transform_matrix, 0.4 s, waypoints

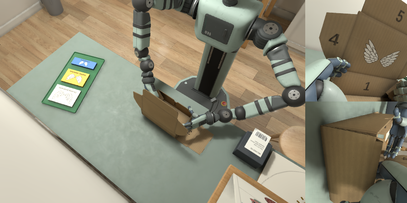R 559 -113 894, 71 -9 -70, 6 100 -7, 39, tips 13 21 105, 18 77 105, 3 69 106, -11 57 102. L 527 71 925, 8 -96 -27, -99 -4 -15, 81, tips 13 28 93, 18 -104 95, 4 -105 96, -10 -106 93. Base. Camera 952 234 1878, -38 -30 -88, -58 82 -3
right matrix: -0.706 0.064 0.705 0.559 -0.002 0.996 -0.093 -0.113 -0.708 -0.067 -0.703 0.894; gripper: 0.039; thumb: 0.013 0.021 0.105; index: 0.018 0.077 0.105; middle: 0.003 0.069 0.106; ring: -0.011 0.057 0.102
left matrix: -0.128 -0.988 0.082 0.527 -0.283 -0.043 -0.958 0.071 0.951 -0.146 -0.274 0.925; gripper: 0.081; thumb: 0.013 0.028 0.093; index: 0.018 -0.104 0.095; middle: 0.004 -0.105 0.096; ring: -0.010 -0.106 0.093
base: 0.000 0.000 0.000

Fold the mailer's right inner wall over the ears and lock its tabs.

right matrix: -0.707 0.073 0.704 0.560 0.004 0.995 -0.099 -0.115 -0.708 -0.067 -0.703 0.892; gripper: 0.031; thumb: 0.013 0.029 0.104; index: 0.018 0.074 0.105; middle: 0.003 0.067 0.105; ring: -0.010 0.056 0.102
left matrix: -0.106 -0.992 0.071 0.526 -0.281 -0.039 -0.959 0.072 0.954 -0.121 -0.274 0.908; thumb: 0.000 0.026 0.092; middle: 0.004 -0.105 0.095; ring: -0.021 -0.102 0.094
